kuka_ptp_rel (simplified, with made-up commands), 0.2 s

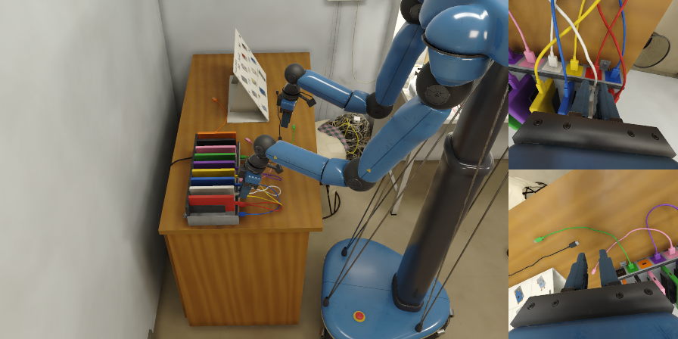R joints 12 3 105 0 -101 -5, 466 -295 904, 11 -2 -99, 12 99 0, 23. L joints -22 16 75 -11 -74 35, 573 58 844, 34 6 -94, -19 98 0, 18. Torso joints 762. Base. Camera 342 1067 1915, 13 -72 -68, -99 -17 -1

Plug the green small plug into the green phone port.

R: PTP_REL {A1 0.06, A2 0.06, A3 -0.14, A4 -0.02, A5 0.05, A6 0.19}
R: GRIP(20.3)
L: PTP_REL {A1 -0.26, A2 -0.88, A3 5.66, A4 0.22, A5 -4.69, A6 -0.91}
